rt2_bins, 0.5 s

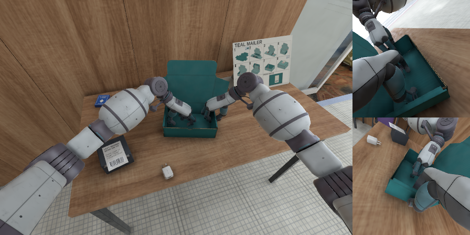R 738 -161 838, 1 0 -100, 9 100 0, 8, tips 20 43 151, 25 71 153, 6 74 153. L 726 -1 813, 1 -1 -100, 2 100 -1, 36, tips 22 -19 142, 23 -97 143, 8 -54 93. Base. Head 2 48. Camera 188 3 1450, 67 3 -74, 4 -100 0

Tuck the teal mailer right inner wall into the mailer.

0 128 127 124 128 128 128 255 125 106 140 129 142 135 127 136 131 129 127 186 128 128 128 174 126 130 127 128 129 127 128 128 128 128 128 128 128 128
